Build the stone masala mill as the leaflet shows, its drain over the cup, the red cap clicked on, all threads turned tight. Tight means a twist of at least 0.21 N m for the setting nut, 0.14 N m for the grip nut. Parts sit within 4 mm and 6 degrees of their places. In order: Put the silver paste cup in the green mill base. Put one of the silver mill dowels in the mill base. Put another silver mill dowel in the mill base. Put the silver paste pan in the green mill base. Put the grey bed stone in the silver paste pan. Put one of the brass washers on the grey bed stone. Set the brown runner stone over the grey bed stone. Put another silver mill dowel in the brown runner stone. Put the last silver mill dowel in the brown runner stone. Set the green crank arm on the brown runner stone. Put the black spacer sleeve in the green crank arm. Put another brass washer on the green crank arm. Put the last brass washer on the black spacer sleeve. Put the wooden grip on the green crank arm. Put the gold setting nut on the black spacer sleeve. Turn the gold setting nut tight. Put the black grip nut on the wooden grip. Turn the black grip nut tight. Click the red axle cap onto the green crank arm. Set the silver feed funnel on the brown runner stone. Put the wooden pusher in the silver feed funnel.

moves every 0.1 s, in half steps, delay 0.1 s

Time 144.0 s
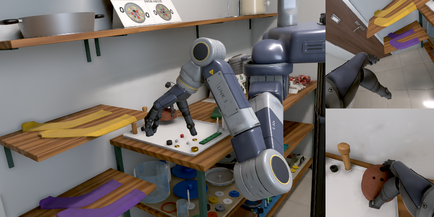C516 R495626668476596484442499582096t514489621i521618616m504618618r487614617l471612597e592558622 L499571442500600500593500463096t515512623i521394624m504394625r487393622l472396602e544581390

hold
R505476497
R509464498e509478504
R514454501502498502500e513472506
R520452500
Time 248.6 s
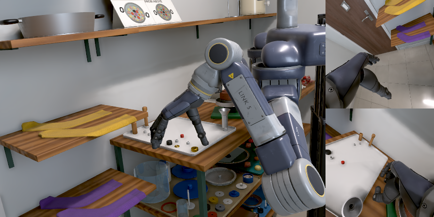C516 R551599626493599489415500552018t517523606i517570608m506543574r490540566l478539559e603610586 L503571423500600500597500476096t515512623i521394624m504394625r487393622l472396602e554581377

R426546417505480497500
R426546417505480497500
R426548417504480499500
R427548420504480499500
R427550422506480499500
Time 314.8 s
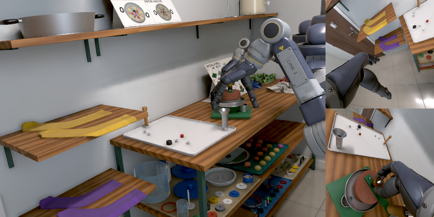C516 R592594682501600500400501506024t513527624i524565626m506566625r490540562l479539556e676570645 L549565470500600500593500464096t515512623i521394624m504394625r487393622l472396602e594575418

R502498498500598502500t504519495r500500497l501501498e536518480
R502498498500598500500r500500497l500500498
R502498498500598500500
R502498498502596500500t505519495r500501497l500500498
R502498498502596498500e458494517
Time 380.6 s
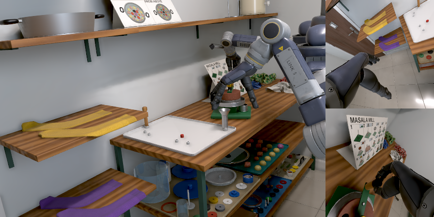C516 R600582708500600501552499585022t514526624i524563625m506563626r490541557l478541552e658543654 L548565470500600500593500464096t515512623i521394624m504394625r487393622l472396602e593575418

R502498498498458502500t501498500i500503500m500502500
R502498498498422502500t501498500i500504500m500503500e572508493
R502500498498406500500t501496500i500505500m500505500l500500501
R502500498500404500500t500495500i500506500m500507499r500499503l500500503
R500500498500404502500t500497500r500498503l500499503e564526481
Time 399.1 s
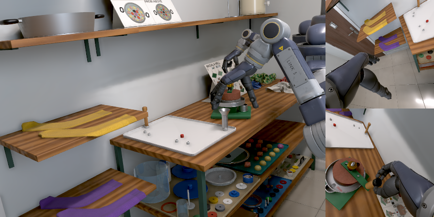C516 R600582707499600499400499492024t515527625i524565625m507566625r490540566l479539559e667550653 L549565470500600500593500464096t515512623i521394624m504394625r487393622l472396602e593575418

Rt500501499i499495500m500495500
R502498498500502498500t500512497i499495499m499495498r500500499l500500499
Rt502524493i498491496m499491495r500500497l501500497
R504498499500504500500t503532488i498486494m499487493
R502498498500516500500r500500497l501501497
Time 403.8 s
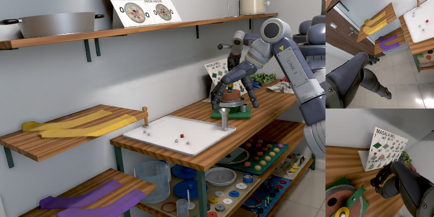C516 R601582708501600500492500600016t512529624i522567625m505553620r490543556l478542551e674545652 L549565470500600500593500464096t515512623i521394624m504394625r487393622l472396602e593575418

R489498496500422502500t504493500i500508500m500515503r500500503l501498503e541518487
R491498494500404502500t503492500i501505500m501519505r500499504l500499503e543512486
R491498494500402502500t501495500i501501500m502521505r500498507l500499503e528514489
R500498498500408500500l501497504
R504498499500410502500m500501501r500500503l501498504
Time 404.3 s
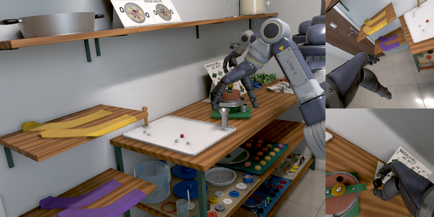C516 R599582707501600500425501566037t515522624i523572625m507576625r490541563l478540555e682549649 L549565470501600500593500464096t515512623i521394624m504394625r487393622l472396602e593575418

R504498499500410502500t500504501i500497500m500497500r500500503l501499505
R504500499500408502500i500495500m500495500
R502500498500406500500t500504500i500495500m500495500e427480519
R500498498502430500500t500505500i500495500m500495500
R500496498502470502500t500505500i500499500m500495500
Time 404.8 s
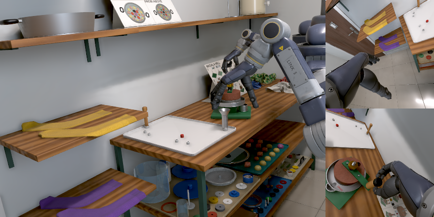C516 R599582707500600500401500489025t515527625i524566626m507568625r490541566l479539560e668549653 L549565470501600500593500464096t515512623i521394624m504394625r487393622l472396602e593575418

Ri500501500m500495500
Rt499499500m500495500
Rt500502499i500498499m500499499
R500500498500502498500t501514496i499492498m499493497r500500499l500501498
R502500498500512498500t502523493i499488497m499490496r500500497l500500497
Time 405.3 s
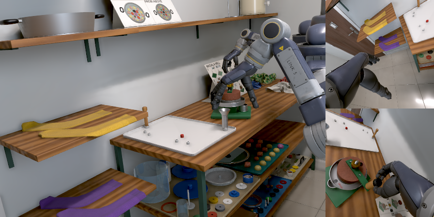C516 R599582707500600500401500489022t515529624i524565625m506566625r490541565l479539559e667549653 L549565470500600500593500464096t515512623i521394624m504394625r487393622l472396602e593575418

R502498498500526500500m499490496l501500497
R502498498500536500500r500500497l501500497
R502498498500538500500m500490496r500500497
R502498500502538500500l500500498
R502498500502540500500t506522492i497490497m500489496r500500497l500500498e532500492
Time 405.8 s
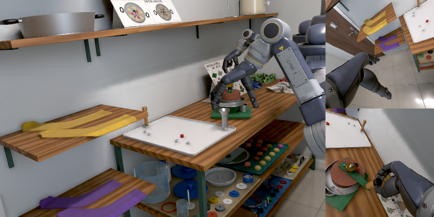C516 R599582707500600500403500524019t511530624i525563625m506565625r491540560l479539555e675552651 L549565470500600500593500464096t515512623i521394624m504394625r487393622l472396602e593575418

R502498500500530500500t508525490i497489496m500488495l500500498
Rt510528489i497488496m499486494r500501497l500501498
Rm499485494l500501498
Rt512528489r499501498
R502500500500500500500r499501499l500501499
hold
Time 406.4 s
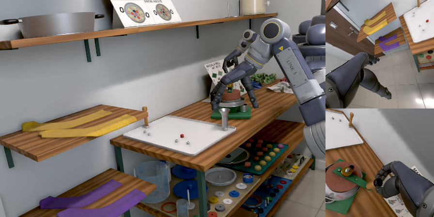C516 R599582707500600499405500532018t510531624i524562625m506566625r490542556l478541551e678552650 L549565470500600500593500464096t515512623i521394624m504394625r487393622l472396602e593575418

Rt513528489r500502499l500501499
hold
Rt514528489i497487496
R502500498500500500500
hold
Rt515528488i497487495
hold
R502498500t510519494i498491497m500490496
R502498502t502505499i499498499m500497499
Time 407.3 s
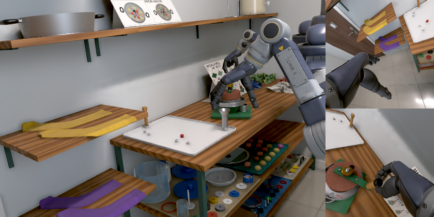C516 R600582707500600499405500531018t511531624i524563625m506566625r490543556l478542551e678552650 L549565470500600500593500464096t515512623i521394624m504394625r487393622l472396602e593575418

R504498503502504500500t499499500i500501500m500501500
Rt500498500i500502500m500502500
Rt500497500i500503500m500503500
Rt501494500i500505500m500505500r500499501l500500501
R502498500t505505500i499500500m500495500r500497510l501497509
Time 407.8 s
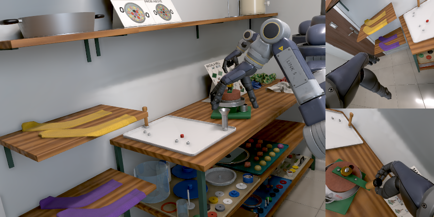C516 R600582707500600500405500532025t510527624i525567625m506569625r490543556l478542551e679552650 L549565470500600500593500464096t515512623i521394624m504394625r487393622l472396602e593575418

Rt505505500i499500500m500495500r500497510
Ri499500500m500495500
Rt501501500i500499500m500499499
Rt502513496i499493498m500494497r500500499l500501499
R501498496500502500500t503523492i499488497m500489495r500500497l501500497
Rt504528489i498486496m499486494l501500497
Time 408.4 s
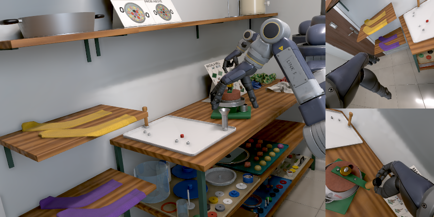C516 R600582708500600500406500533020t514531624i524566625m506565625r490540564l479539558e679552650 L549565470500600500593500464096t515512623i521394624m504394625r487393622l472396602e593575418

R501496496500502500500r500500497l501500497
R501496496500506500500i498486496r500500497
R501496496500520500500r500500497l500500498
R501496496500532500500r500500497l500500498
R500496498500538500500
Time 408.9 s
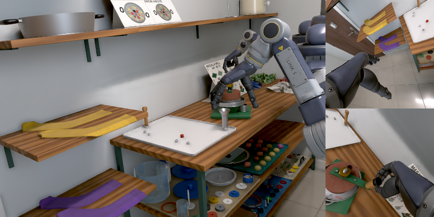C516 R600582708500600500411500546018t511532623i524565625m505564624r490540560l479539554e681552649 L549565470500600500593500464096t515512623i521394624m504394625r487393622l472396602e593575418

R500496498500540500500r500501497l500501498
R500496498502540500500e511484498
R502496498502534500500t511527490m501488495
R502496498500520500500t513527490r499501499l500501499
hold
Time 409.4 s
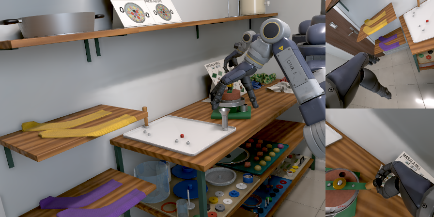C516 R600582707499600500429499571017t507532623i525564625m507564625r490541557l479540552e683549648 L549565470500600500593500464096t515512623i521394624m504394625r487393622l472396602e593575418

hold
Rt513524491i497489496m499488495r500501499
R502496498500500500500t507511497i499495498m499495498
Rt500499500i500501500m500501500r500499500
R502496498500502500500t500498500i500502500m500502500r500499501
Rt500497500i500503500m500502500
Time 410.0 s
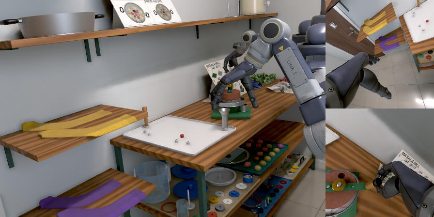C516 R600582707499600500429500571021t506530623i525566625m507566625r490541557l478541551e683549648 L549565470500600500593500464096t515512623i521394624m504394625r487393622l472396602e593575418

Rt500497500i500503500m500503500
Rt503492500i499507500m500506500r500500502l500499502
R500500498t506493501i499505500m500504500r500499506l500499505
Rt506495501i499502500m500503500
R500496498t505498501r500500503
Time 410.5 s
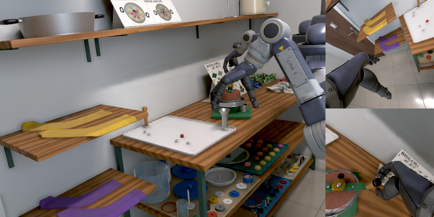C516 R600582707500600500430500571034t511523624i524573625m507571625r490540561l478540555e683549648 L549565470500600500593500464096t515512623i521394624m504394625r487393622l472396602e593575418

R500478498r500500502l500500502
R497460493500498500500t502503500i500498500m499497500r500500503l501499503
R481460472500494500500t501505500i499500500m499499500e493474505
R461472448500492500500t502513498i499495500m499495499r500501500l501500500
R442496428500490500500t501502500i500500501m500499500r500500501l500500501
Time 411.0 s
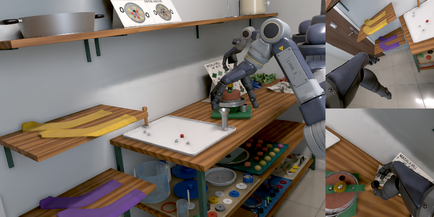C516 R596575704499600500428500569030t515525624i523571625m506570625r490540565l479539559e681545649 L549565470500600500593500464096t515512623i521394624m504394625r487393622l472396602e593575418

R430516414500486500500t501508498i500495499m500495499r500500499l500500499e476504508
R427530409500486500500t499495501i501500500m500500501r500500501l500500501e470508509
R427534409500488500500e464512510
R427538409500488500500e457514511
R429540412500488500500e453514510
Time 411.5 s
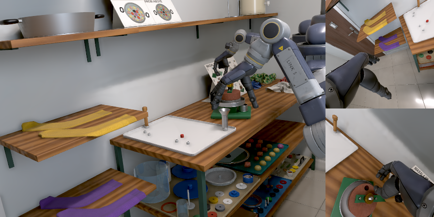C516 R575582678500600500419500559027t515526624i524569625m506568625r490540566l479539559e672547652 L549565470500600500593500464096t515512623i521394624m504394625r487393622l472396602e593575418

R429540412500488500500t500499500e446516508
R429542412500488500500e438516507
R428544414500488500500e434518504
R428544414500490502500e429518501
R428544414500490502500e423518496
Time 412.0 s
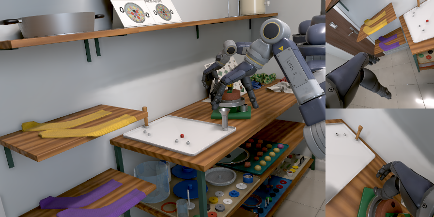C516 R556593656500600500414500551028t515525624i524569625m506568625r490540566l479539560e655552653 L549565470500600500593500464096t515512623i521394624m504394625r487393622l472396602e593575418

R431546412500488500500e420520492
R430546414500488500500e419522485
R430548414500490502500e416524479
R432550414500490502500e418524473
R432550416500488500500e417524466
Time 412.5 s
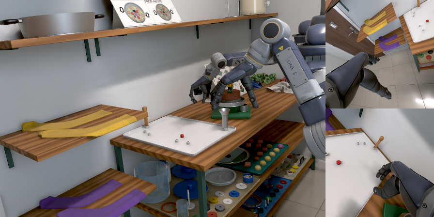C516 R534608630500600500409500541028t515525624i524569625m506568625r490540566l479539560e632558649 L549565470500600500593500464096t515512623i521394624m504394625r487393622l472396602e593575418

R432550416500488500500e418526459
R434550417500490502500e421524453
R439548424502490502500e431520453
R447546433502490502500e438520452
R462538452
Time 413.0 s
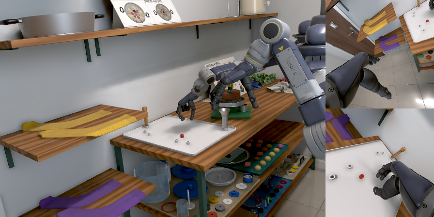C516 R517621610500600500405500531028t515525624i524569625m506568625r490540566l479539560e612563636 L549565469500600500593500464096t515512623i521394624m504394625r487393622l472396602e593575418

R477526471500498502500
R490512488
R498502498
hold
hold
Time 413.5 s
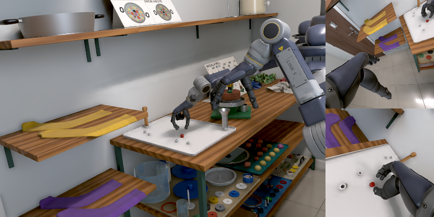C516 R512626604500600500405500530028t515525624i524569625m506568625r490540566l479539560e608565632 L549565469500600500593500464096t515512623i521394624m504394625r487393622l472396602e593575418

hold
hold
R504500503
hold
hold
R502500500
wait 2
R502512500
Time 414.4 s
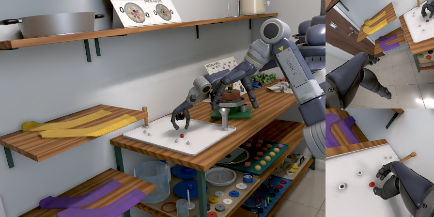C516 R512627604499600500405499530028t515525624i524569625m506568625r490540566l479539560e608566632 L549565469500600500593500464096t515512623i521394624m504394625r487393622l472396602e593575418

R502528500
R502532500
R502528500
R504526501500500500500
R504524501e495506493
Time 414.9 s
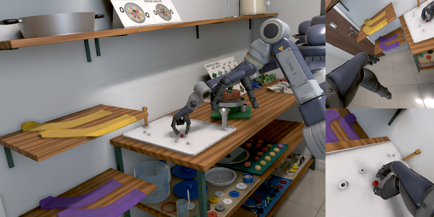C516 R512634604500600500405500530028t515525624i524569625m506568625r490540566l479539560e609570631 L549565469500600500593500464096t515512623i521394624m504394625r487393622l472396602e593575418

R502514500
hold
R502498500
Rt500504500i499496500m500496500
Rm500495500
Rt500504500i500495500m500495500
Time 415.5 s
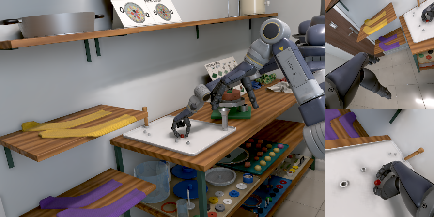C516 R512636604500600500405500530024t515527624i524567625m506566625r490540566l479539560e608570630 L549565469500600500593500464096t515512623i521394624m504394625r487393622l472396602e593575418

Rt500504500i500496500m500495500
Ri500496500m500495500
Rt500504500i500495500m500495500
Rt500504500i500495500m500495500
Rt500499500i500495500m500499500
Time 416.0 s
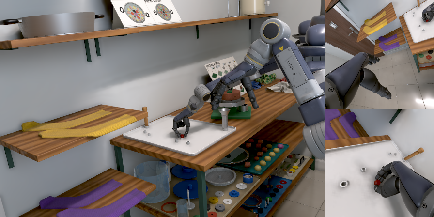C516 R512636604500600500405500530012t515532625i524560626m506558626r490540566l479539560e608570630 L549565469500600500593500464096t515512623i521394624m504394625r487393622l472396602e593575418

Rt500504499i500498500m500498499
Rt501514496i499496498m500494497r500500498l500500498
Rt502523492i498492496m500491495r500500497l501500497
Rt503523492i498490496m500489495r500500497
Ri498488496m499488495r500500497l501501497
